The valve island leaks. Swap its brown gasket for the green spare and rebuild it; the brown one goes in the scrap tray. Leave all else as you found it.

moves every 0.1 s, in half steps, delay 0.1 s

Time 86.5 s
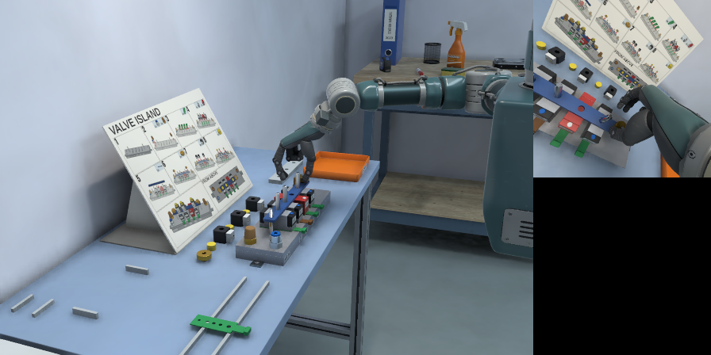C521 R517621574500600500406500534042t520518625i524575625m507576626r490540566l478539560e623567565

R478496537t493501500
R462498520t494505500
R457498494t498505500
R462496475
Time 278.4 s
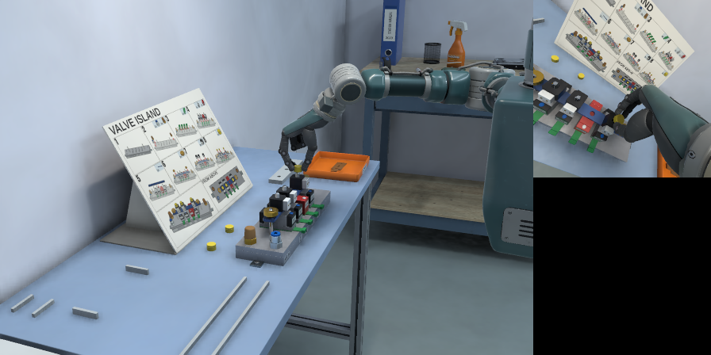C521 R517611565500600500406500534013t515531624i523559625m506560625r490543556l478542551e623566565

hold
hold
hold
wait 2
R501504498
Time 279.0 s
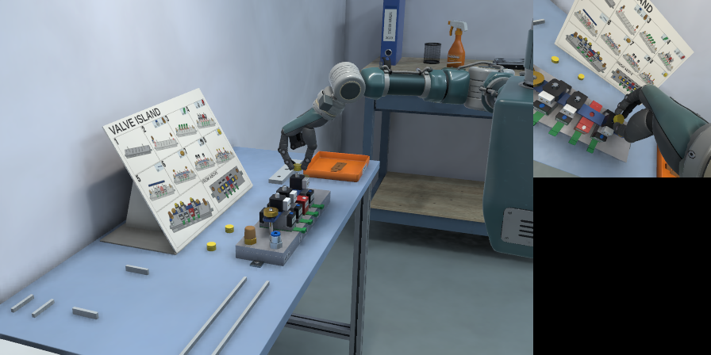C521 R517611565500600500406500534013t514531624i524558625m506560625r490543556l478542551e622566565

R499510496
R499512496
R501512496
R501510498
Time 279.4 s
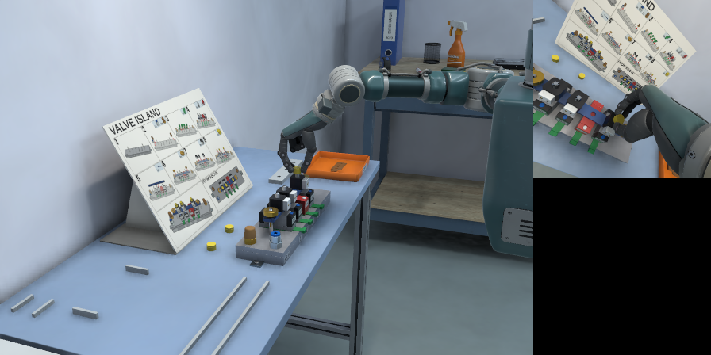C521 R517614565500600500406500534013t514531624i524558625m506560625r490543556l478542551e622567565

R501510498
hold
hold
hold
Rt500504499i500498499m500498499
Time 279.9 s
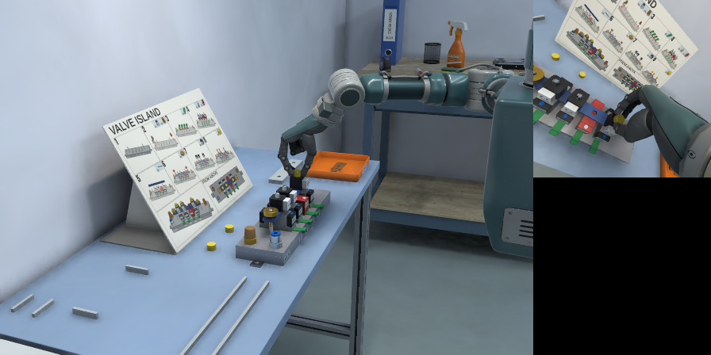C521 R517615565500600500406500534013t514531624i524558625m506560625r490543556l478542551e622567565

R501498498t500499500i500499500m500499500
R501496498i500501500m500501500
R501494498t500498500i500502500m500502500
R501486498t500498500i500503500m500503500
R502478500t500497500i500503500m500503500
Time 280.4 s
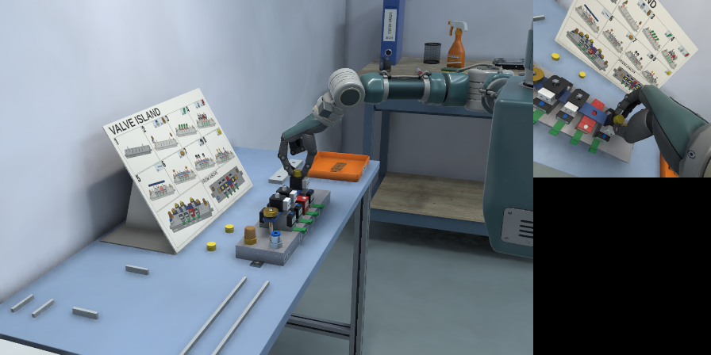C521 R517614565500600500406500534016t514529624i524560625m506561625r490543556l478542551e622567565

R500476500t500496500i500508500m500506500r500498503l501498502
R494480500r500497504l501497503
R482488503t501498500m500504500r500498506l500498505
R473494507e474496503
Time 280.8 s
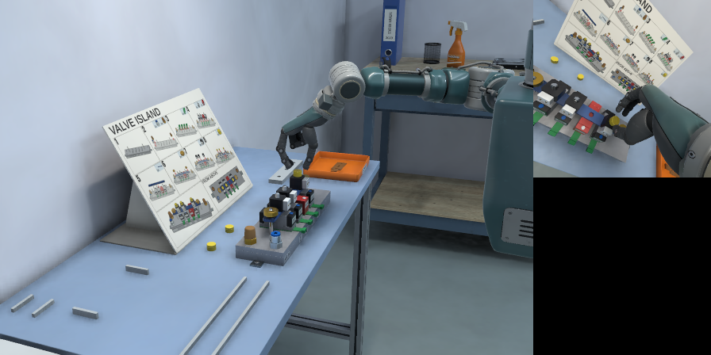C521 R515610566500600500406500534027t514525624i524568625m506568625r490540560l479539554e621566565

R473500509l500500503e478500502
R481502507r500500502e482502501
R492508502r500500502l501500502
R500508498r500500502
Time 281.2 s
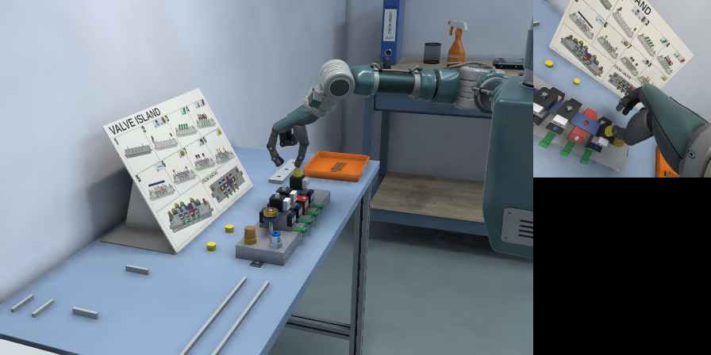C521 R511610567500600500406500534028t515525624i524568625m506568625r490540563l478539557e617566565

R501512498r500500502l501500502
R501514498r500500502
R501520498l500500501
R501524498
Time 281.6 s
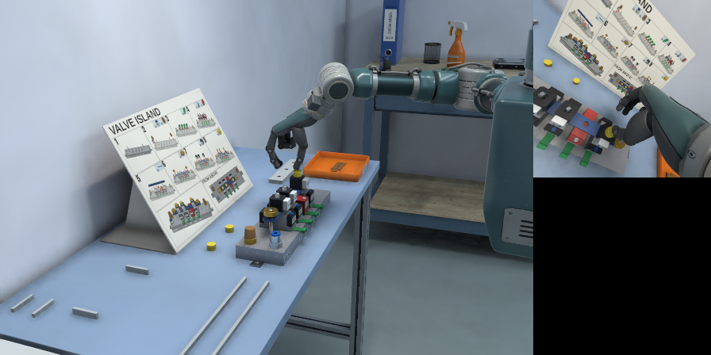C521 R511612567499600500406499534028t515525624i524568625m506568625r490540566l479539559e617567565

R501524498
R501520498t500500501
R502514500
R502504500
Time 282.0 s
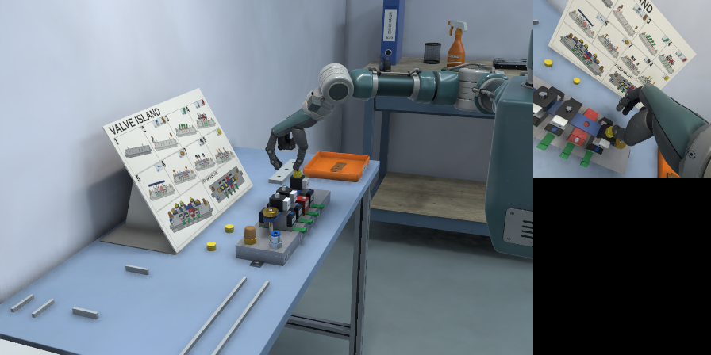C521 R511612567500600500406500534028t515526624i524568625m506568625r490540566l479539560e616567565

R503496497t500499501
R505488495t499499501
R518486489
R529490484
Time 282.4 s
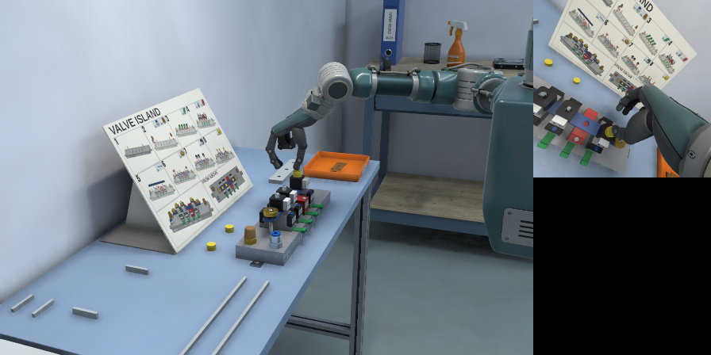C521 R511611567500600500406500534029t515524625i524568625m506568625r490540566l479539560e618566565

R531498486t500500499
R524504490
R513512493
R505520497t500504500i500499500m500498500
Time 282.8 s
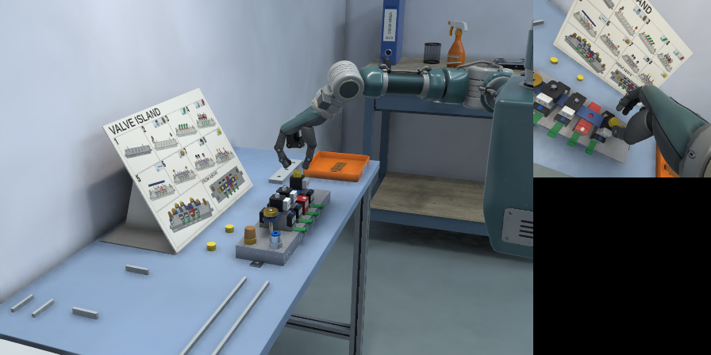C521 R517611565500600500406500534029t515525624i524568625m506568625r490540566l479539560e623566565

R501520496i500496500m500496500
R500516498t500504500
Rt500501500i500499500m501500500
R501502498t500504499i499500500m500499500r500500499l500500499
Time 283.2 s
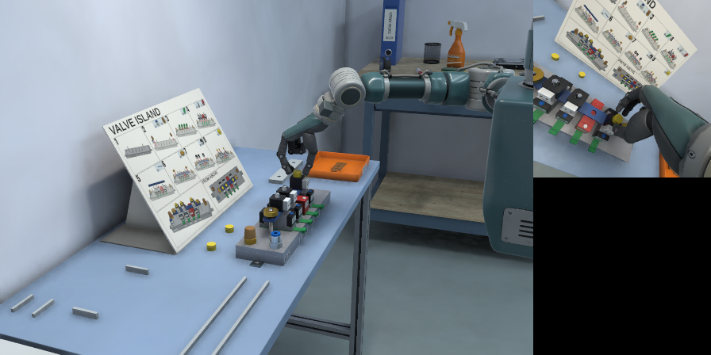C521 R517615565500600500406500534021t515528624i524565625m506565625r490540566l479539560e623567565

Rt500501500i500499500r500499500l501500500
Rt500504500i500496500m500496500r500499500
Rm500496500r500500501
Rt500504500i500496500m500496500
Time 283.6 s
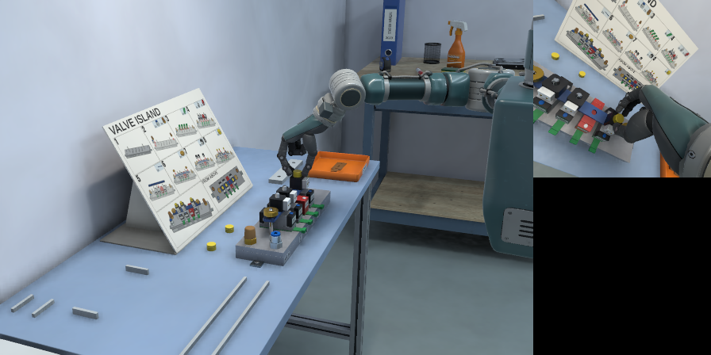C521 R517615565500600500406500534017t515531624i524563625m506563625r490540566l479539559e623567565

Rt500499500i500496500m500496500
Ri500496500m500498500
Rt500505499i499500500m500499500r500500499
Rt501511498i499499499m500498499r500500497l500500498
Rt501514496i499497498m500496498l500500497
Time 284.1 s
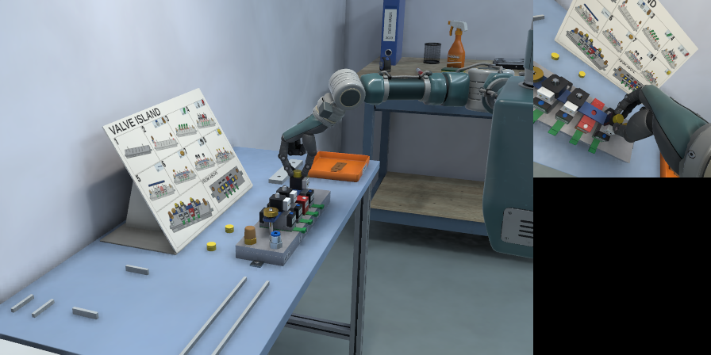C521 R517615565500600500406500534014t515531624i524561626m506560625r490540566l479539560e623567565

Rr500500497
R500496498i499494499m500494498r500500497l501500497
R500494498i499494499r500500497
R500492498r500500497l501501498
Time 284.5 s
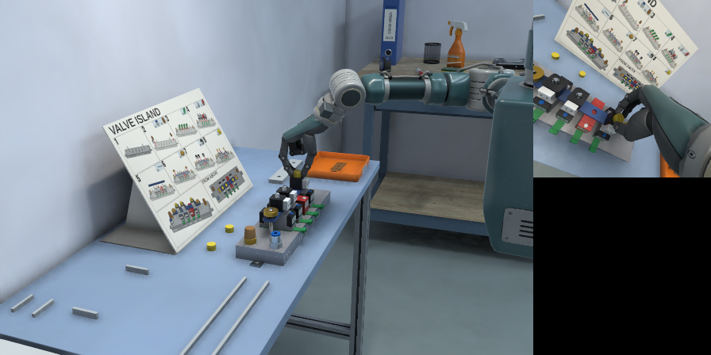C521 R517615565500600500406500534012t515533624i524561625m506560625r490540562l479539556e623567565

R499492496r500500497l500500498
hold
Rr500501497l500500498
hold
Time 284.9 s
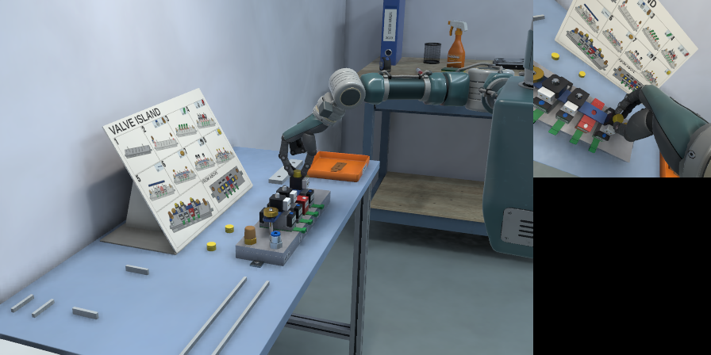C521 R517614565500600500406500534012t515532624i524560625m506560625r491540559l479539553e623567565

hold
Rt500506498i500498499m500497498
R501490498t500501500i500501500m500499500r500499501l500500501
R501482498t500499500m500501500
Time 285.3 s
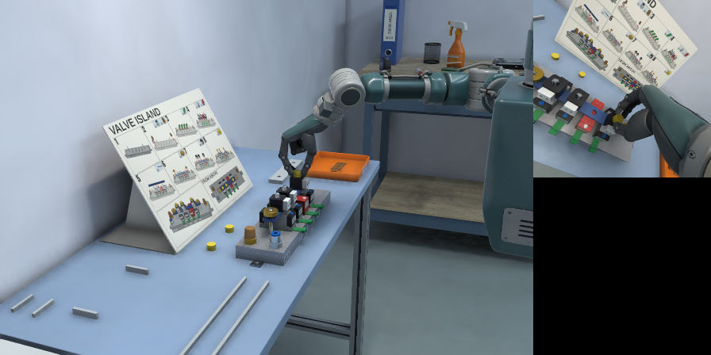C521 R517613565500600500406500534015t515531624i524561625m507560626r491540558l479539553e623567565

R499474494t500499500i500502500m500502500
R482466486t500498500i500503500m500503500r500500501
R460460473t500492500i500508500m500509500r500500503l500500503
R434478459t500493500r500500503
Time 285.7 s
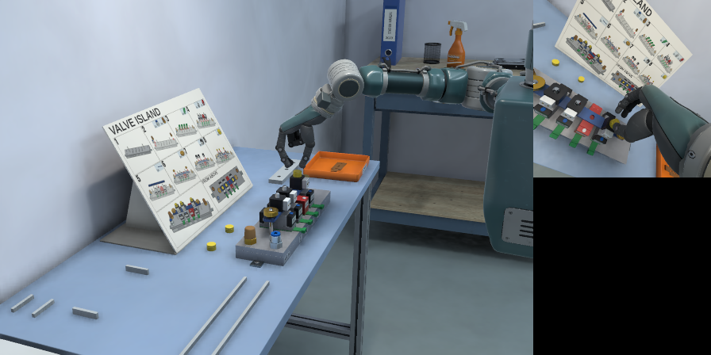C521 R511606562500600500406500534024t515527624i524566625m507566626r491540560l479539555e618566565

R417506449i500505500e411508498
R411532444i500502500r500500502l500500502
R416546445
R423560450r500500502l500500502
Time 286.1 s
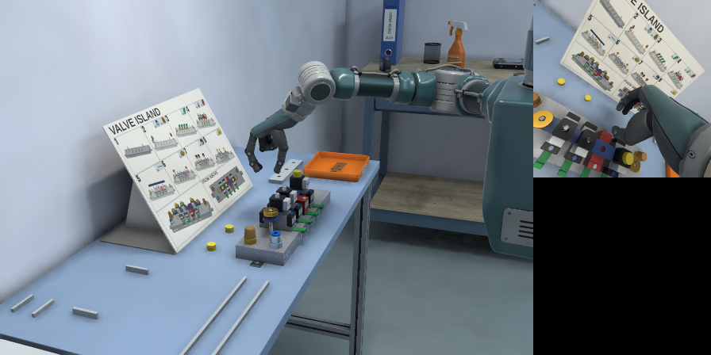C521 R495612552500600500406500534031t515524624i524569625m506570626r491540562l478539557e599569564

R428568454r500500502
R436568459l500500502
R443560463r499500502
R458544474r499501502
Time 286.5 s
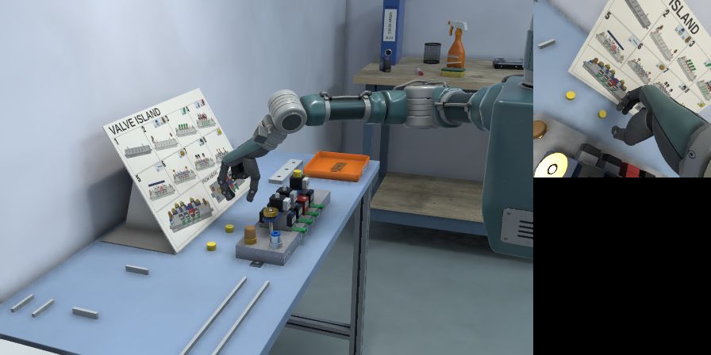C521 R481626544500600500406501534031t515523624i524570625m506570626r490540565l478539559e585576559

R475526484
R490512492
hold
hold
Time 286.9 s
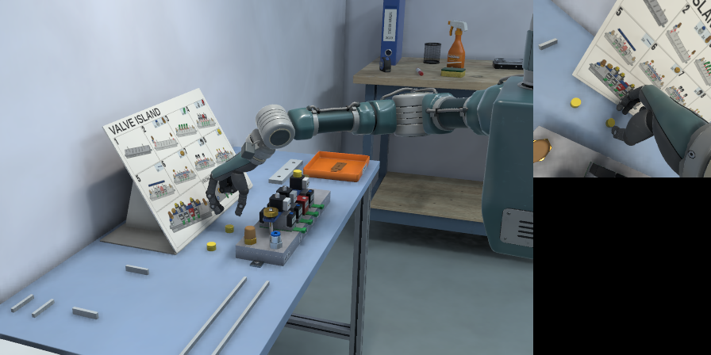C521 R478630542500600500406500534031t515523624i524570625m506570626r490540566l478539559e581579557

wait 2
R501522498
R501544498t500503500i500497500m500497500
R501550498t500505500i500495500m500494500
R501538498t500505500i500495500e499510496
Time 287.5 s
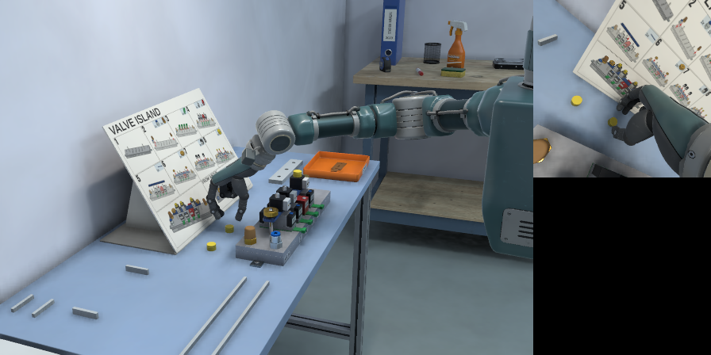C521 R478636542500600500406500534028t515525624i524568625m506568626r490540566l478539559e581582556

R501520498t500501500i500499500m500499500
Rt500505499i499497499m500498499r500500499
R501500498t500501500i500499500m500499500r501500500
Rt500502500m500498500l501500500
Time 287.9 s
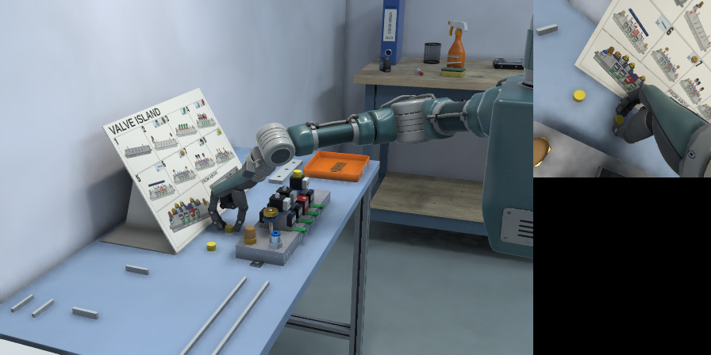C521 R478640542500600500406500534018t515530624i523564625m506564625r490540566l478539559e581582556

Rt501505499i500497500m500496499r500500498l501500498
Rt500503500i500496500m500495500r499500500l501500500
Rt500499500i500495500m500498500l500500501
Ri500496500m500501500
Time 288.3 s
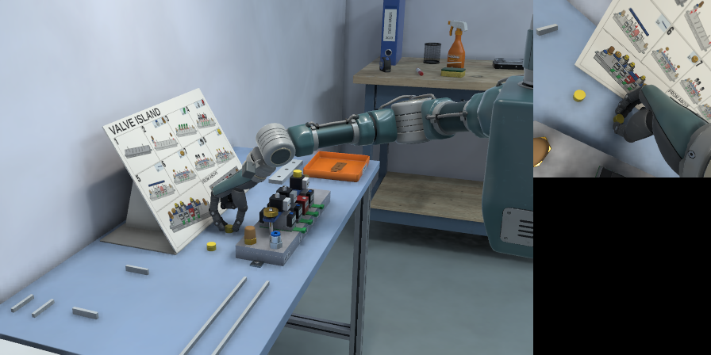C521 R478640542500600500406500534015t515530624i524560625m507561626r490540566l479539559e581582556

Ri500495500
Ri500495500m500501500
Rt500504499i500499499m500497499l500500499
Rt501507499m500496499r500500497l500500497
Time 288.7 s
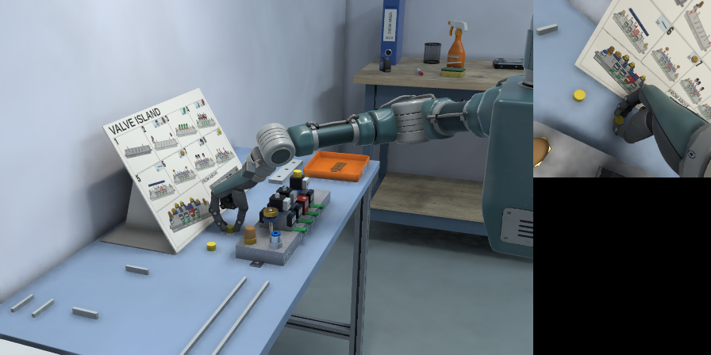C521 R478640542500600500406500534014t515529624i524557625m507561625r490540566l478539559e581582556

hold
Ri499498499r500500497
Rt500506499i499496499m499496499r500500497l501501498
Rt500507498i499495499l501501498
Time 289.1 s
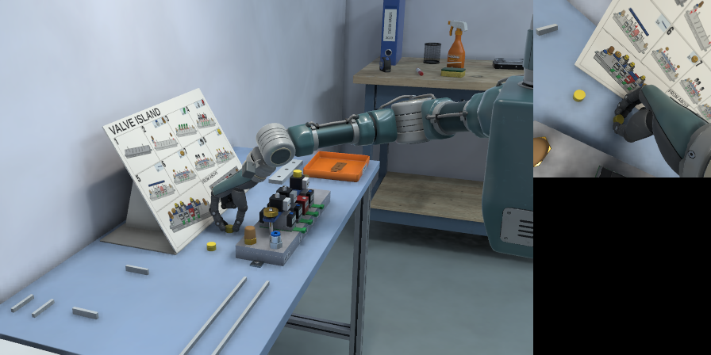C521 R478640542500600500406500534013t515531624i524558625m506561625r490540562l478540556e581582556

R503496497r500500497l501501498
R512478497t501508498m500496499r500501497l500501498
R524456498l500500498
R537430499
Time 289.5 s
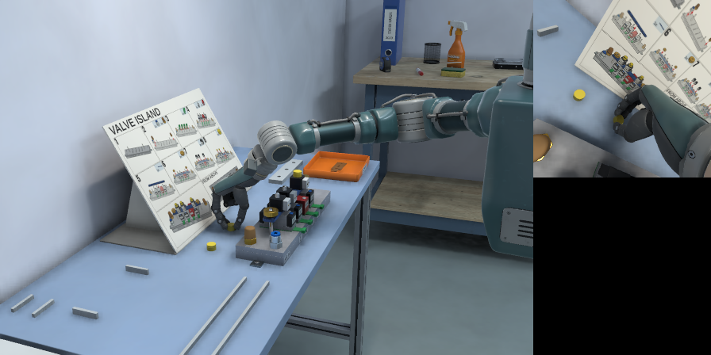C521 R481634542500600500406500534012t515531624i524558625m506560626r490541559l478541553e583580557

R548414500m500496498r500501498l500501498
R553406499l500501498
R555406498t501509498i499495499m500495498r500501498
R562412499t501511497i499495498m500495498r500501499
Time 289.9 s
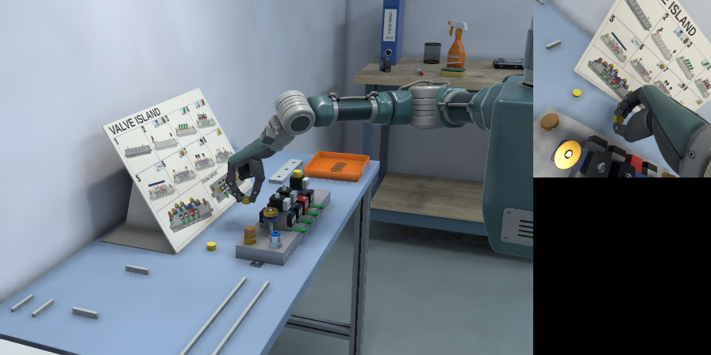C521 R490617543499600500406499534012t515531624i524558625m506560625r490542557l478542551e592573562

R568422499i499494498r500501499e554460517
R576456499m500494498
R574492499
R555516498
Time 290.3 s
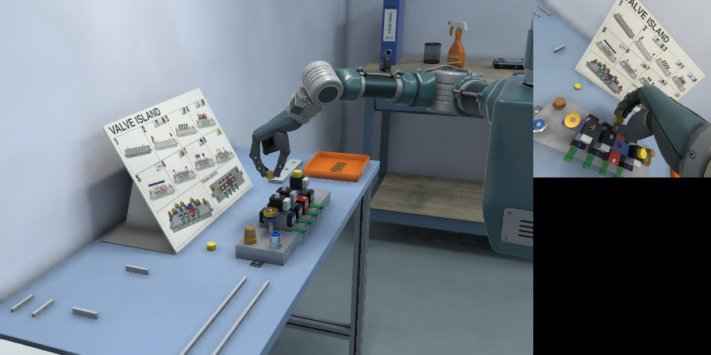C521 R505608543499600500406499534012t515531624i524557625m506560625r490543556l478542551e606568565

R531518498t501509498i499496499m500495498
R512512497t500507498i499497499m500496498
hold
hold
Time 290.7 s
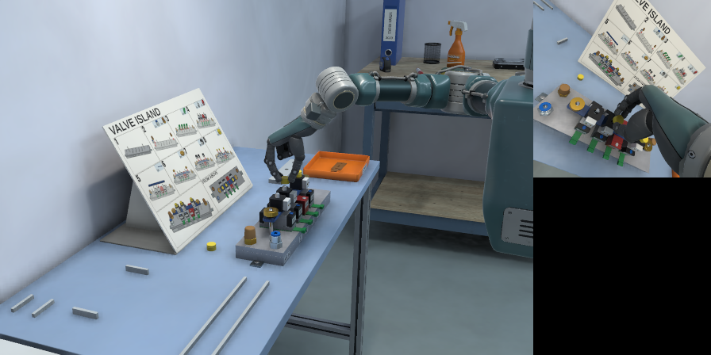C521 R509610543500600500406500534012t515531624i524557625m507560625r490543556l478542551e610568565

Rt501508498
hold
hold
R500504498
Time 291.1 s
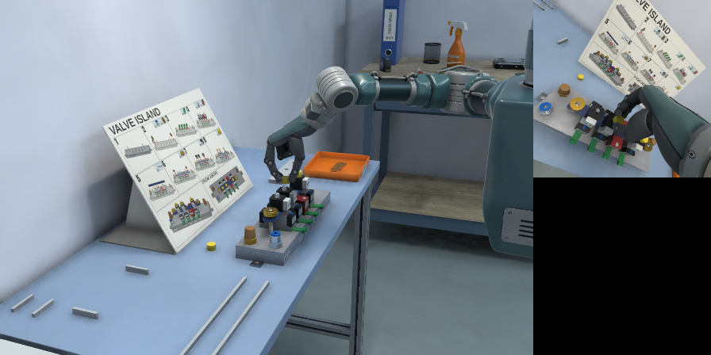C521 R509610543500600500406500534012t515531624i524557625m507560625r490543556l478542551e610568565

R498510499
R498514499
R500514498
R501512498
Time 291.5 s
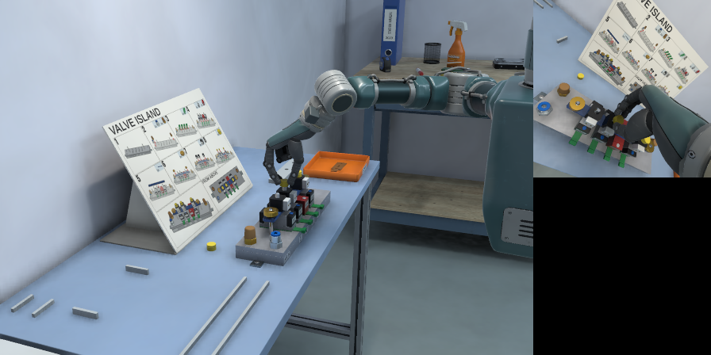C521 R508613543500600500406500534012t515531624i524557625m507560625r490543556l478542551e609569565

R501510498
hold
hold
Rt501510497
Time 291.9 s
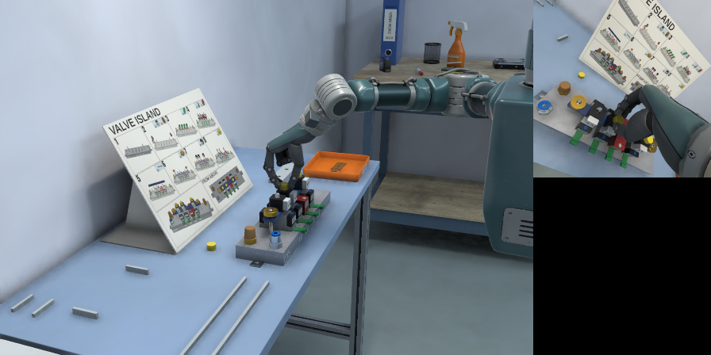C521 R508614543500600500406500534012t515531624i524557625m507560625r490543556l478542551e609570565

Rt501511497i499496498m499495498
Rt500508498i499496499m499496499
Rt500503500i500499500m500499500
R501498498t500499500i500501500m501501500
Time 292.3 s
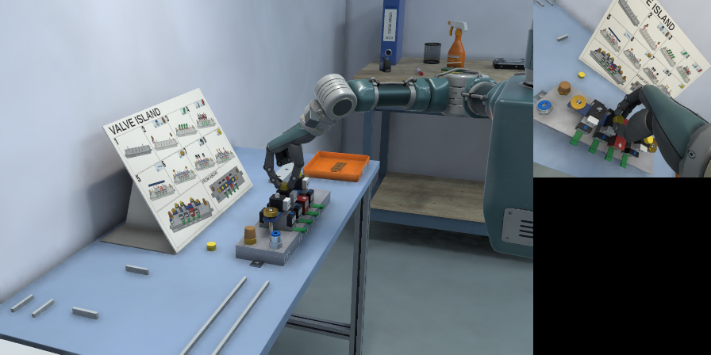C521 R508614543500600500406500534013t515530624i524557625m506559625r490543556l478542551e609570565

R501496498t500499500m501502500
R501494498t500498500i500502500m500502500
R503488497t500498500i500503500m500503500
R503480497t500494500i500508500m500506500r500499501l500499501
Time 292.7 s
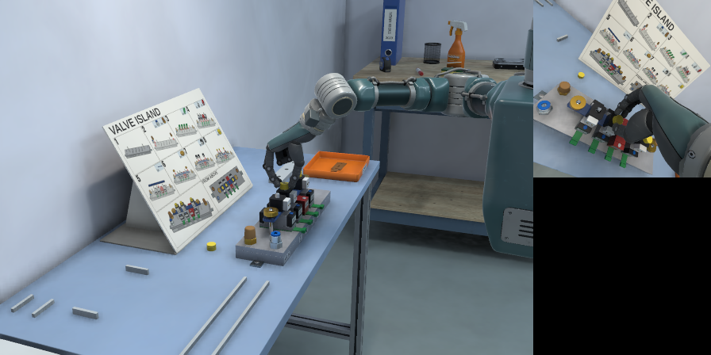C521 R509612543500600500406500534019t515528625i524560625m507563625r490543556l478542551e610569565

R501478498t500495500i500509500m500507500r500499504l500500503
R496480499t500498500l501498505
R482488503r500499507l500499503
R473494507l501498504
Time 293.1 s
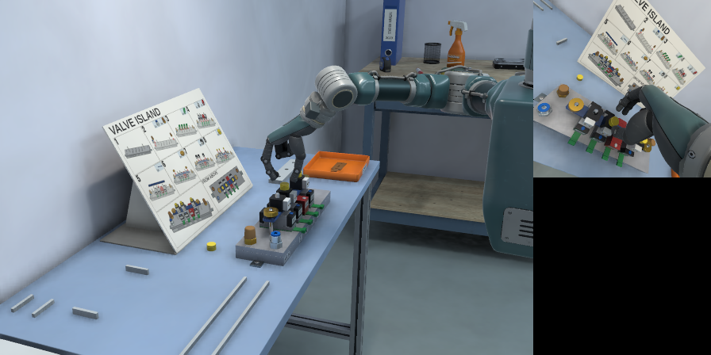C521 R506609544500600500406500534029t515524625i524569625m507569625r490541562l478540556e608568565

R473502509r500499505
R481504507r500500502l501499503
R490506502r500500501
R498508499
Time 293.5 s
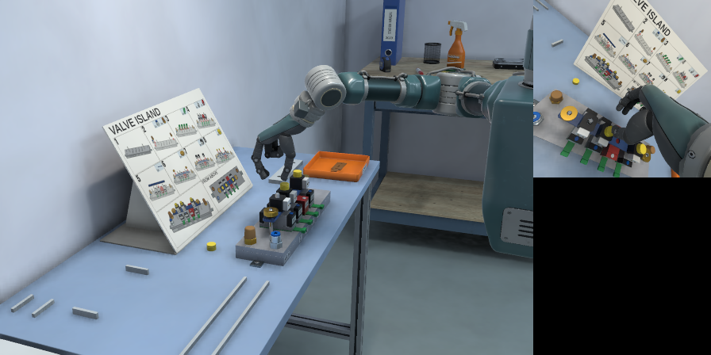C521 R503610546500600500406500534029t515525625i524569625m507569625r490540566l479539559e605569565

R501512496l500500501
R501516498
R501518498
R501522498
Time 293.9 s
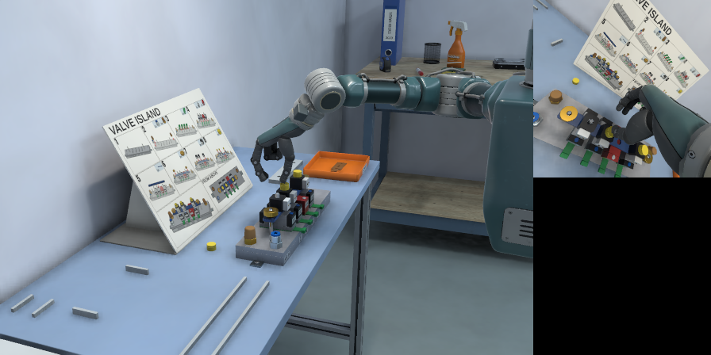C521 R503612546499600500406499534028t516525624i524569625m507569625r490541566l479539560e605570565

R501522498t499499500
R502520500
R502512500
R502502500
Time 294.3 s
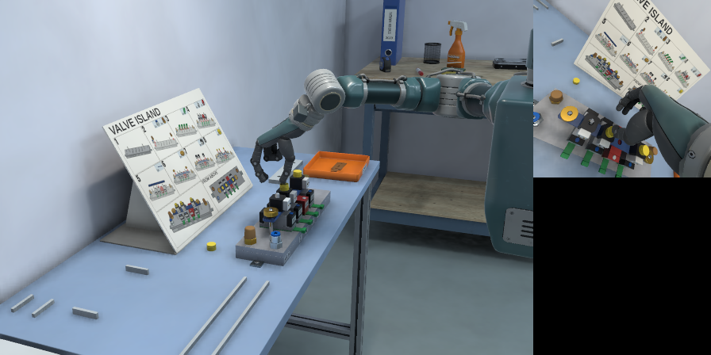C521 R503612546500600499406500534029t515525624i524569625m507569625r490541566l479539560e604570565

R501492498
R505486495e507488502
R520484489
R533490485
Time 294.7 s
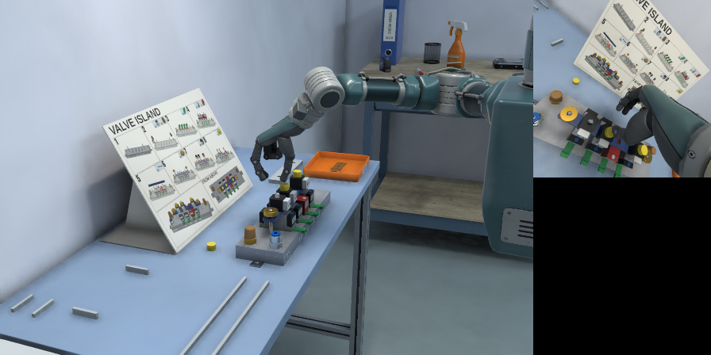C521 R504610545500600500406500534029t515524624i524569625m507569625r490541566l479539560e606568565

R531498486
R522504490
R513512493
R505520497t500503500i500497500m500497500
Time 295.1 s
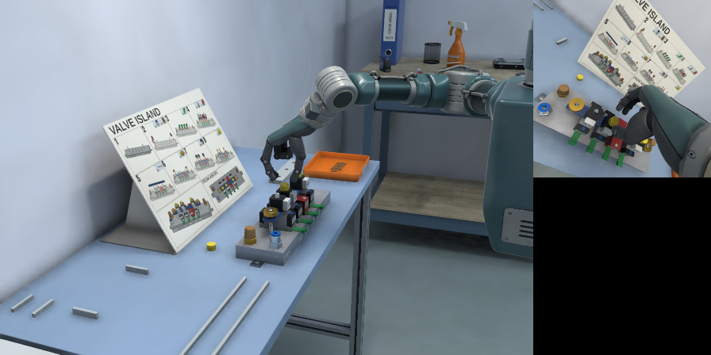C521 R509611543500600500406500534029t515524624i524569625m507569625r490541566l479539560e610568565

R501520498t500505500i500495500m500495500
R501516498
R501508496i499499500m499498500
Rt501507498i499497499m499497499r500500498l500501498
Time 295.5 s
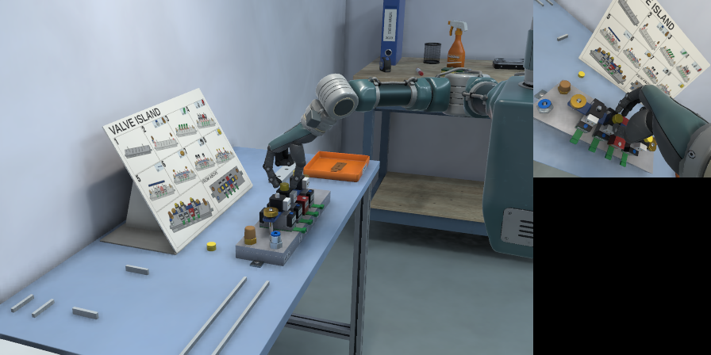C521 R509614543500600500406500534020t515529624i524564625m506564625r490541566l479539560e610569565

Rt500500499i500499500m500499500r500500501l500501500
Rt500503499i500497499m500498499r500500499l500500499
Rt500506499i500496499m500497499r500500497l500500498
Rt501509498m500496498r500500497l501500497
R501496498t500506498m500497499r500500497
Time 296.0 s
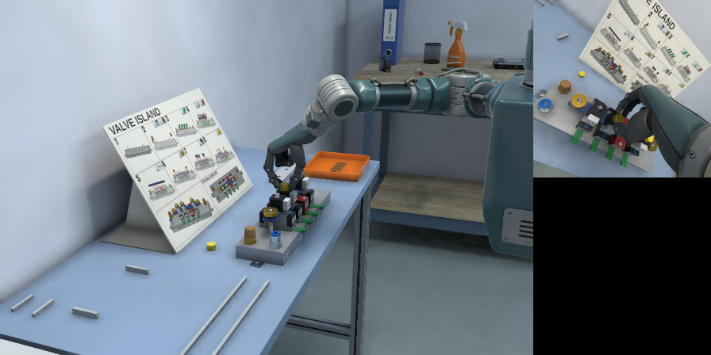C521 R509614543500600500406500534014t515532623i524562625m506562624r490541563l478539557e610569565

Rt500506498i499497499m500497499r500500497l501501498
R500494498i499496499l501501498
R500492498t500507499r500500497l500500498
Rm500497499r500501497l500500498
